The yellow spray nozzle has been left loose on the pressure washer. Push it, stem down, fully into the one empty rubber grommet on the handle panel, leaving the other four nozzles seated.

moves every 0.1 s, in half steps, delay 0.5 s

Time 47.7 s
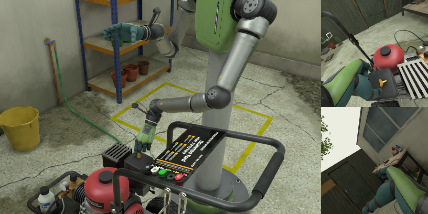C532 R460606548477501403406475522096t515488623i521606624m504606625r487607622l472604602e514662656 L478737532477597508532499595029t515484624i515423626m506456574r490459566l479461559e561652508

L512510495513500533500e549516510
L510508499512502527500e550520520
L508506499508502521500e540516522
L504504498503500512500
hold
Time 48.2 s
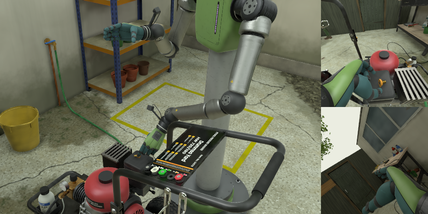C532 R460606548477501403406475522096t515488623i521606624m504606625r487607622l472604602e514662656 L481738531448583519534500594029t515484624i515423626m506456574r490459566l479461559e573654504

L500500500500500502500
hold
hold
L496506500
L492514499e498508520
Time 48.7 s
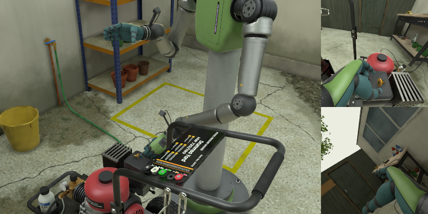C532 R460606548477501403406475522096t515488623i521606624m504606625r487607622l472604602e514662656 L482740531433570525535500594029t515484624i515423626m506456574r490459566l479461559e581658508

L488518503e499514532
L488522503e497514536
L486518503e493510532
L490514503e494508526
L492510503e496506520
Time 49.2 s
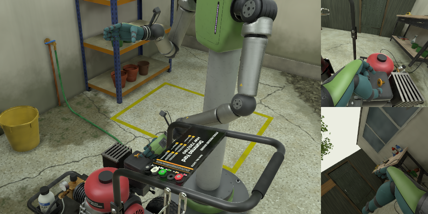C532 R460606548477501403406475522096t515488623i521606624m504606625r487607622l472604602e514662656 L481741531433569525535500594029t515484624i515423626m506456574r490459566l479461559e581659510

L494506503e497506516
L496504502e499502510
hold
hold
hold
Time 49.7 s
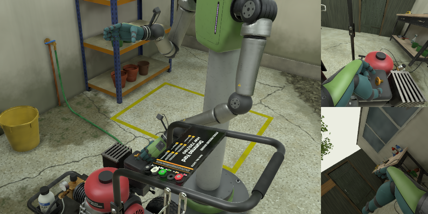C532 R460606548477501403406475522096t515488623i521606624m504606625r487607622l472604602e514662656 L478745531433570525535500594029t515484624i515423626m506456574r490459566l479461559e580661518

Lt500493500i499505500
hold
Lt500494500i500506500
Lt500495500i500506500
Lt500496500i500506500
Lt500496500i500506500
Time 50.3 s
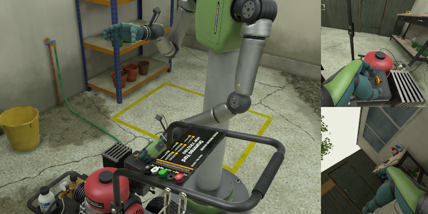C532 R460606548477501403406475522096t515488623i521606624m504606625r487607622l472604602e514662656 L478746532433570525535500594027t515482624i515424626m506456574r490459566l479461559e580662519

Lt500496500i500507500
Lt500495500i501507500
Lt500499499i500503499
Lt501495499i501505498m500500499r500500499l500500499
Lm500500497r500500497l500500498
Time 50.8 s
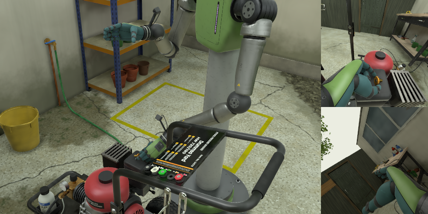C532 R460606548477501403406475522096t515488623i521606624m504606625r487607622l472604602e514662656 L478746532433570525535500594014t515474625i515433626m506457574r490459566l479461559e580662519

Lt501494499i501505499l500500497
Lt500495499m500500497r500500497
hold
Li500504499m500500497r500499498l500499498
L500496500
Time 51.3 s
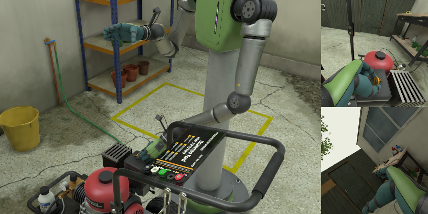C532 R460606548477501403406475522096t515488623i521606624m504606625r487607622l472604602e514662656 L478746532433570525535500594010t515472624i516437625m506456573r490459565l479461559e580662519

L500488500
L500484500499500494500e516502501
L498486500495502484500e514502503
L496488500492506475500
L494486497488508471500
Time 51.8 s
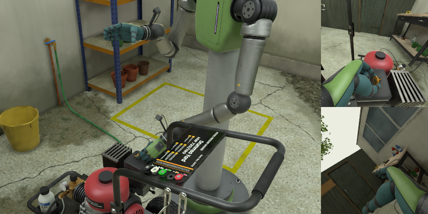C532 R460606548477501403406475522096t515488623i521606624m504606625r487607622l472604602e514662656 L478746532433570525535500594010t515472624i515437625m506456569r490459561l479460555e580662519

L494486499487508467500
L496486504487508465500
L494486503489508465500
L494486501489508463500
L494488499487510463500
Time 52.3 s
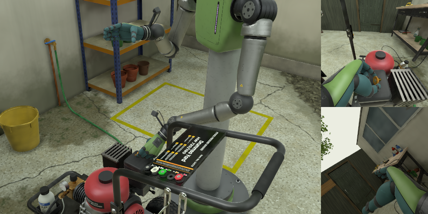C532 R460606548477501403406475522096t515488623i521606624m504606625r487607622l472604602e514662656 L477742531446581523538499593010t515472624i515437625m506456568r490459561l479460555e581661517

L494488499487510465500e450486500
L494490499487508465500e442482499
L494492499487508465500e441482505
L494496499487508465500e444484517
L494504499489508465500
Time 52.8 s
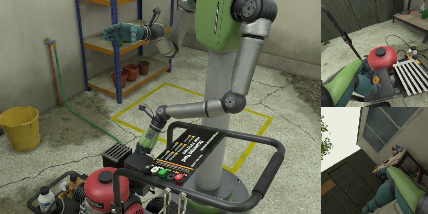C532 R460606548477501403406475522096t515488623i521606624m504606625r487607622l472604602e514662656 L477739532478596516544495590010t515472624i515437625m506456568r490459561l479460555e571659515

L492508501489508465500
L492512501487508465500
L494510501487506469500
L496508502490506475500
L498506500493504483500e464482525
